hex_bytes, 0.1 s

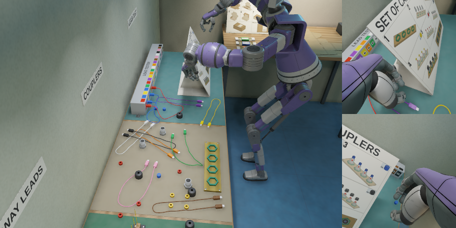R 237 732 1889, -2 100 0, -96 -2 27, 22, tips 15 28 124, 24 65 125, 7 65 125, -10 40 66. L 130 814 1392, 41 91 -1, 55 -26 -79, 10, tips 16 -37 122, 23 -62 124, 6 -62 124, -10 -40 63. Base. Camera 966, 0 60 80, 100 1 0

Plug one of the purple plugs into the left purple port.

800800800800800800C25800800800800800800800800800800800800800808876810735949C1C800800800800800800800800800800800800800800800
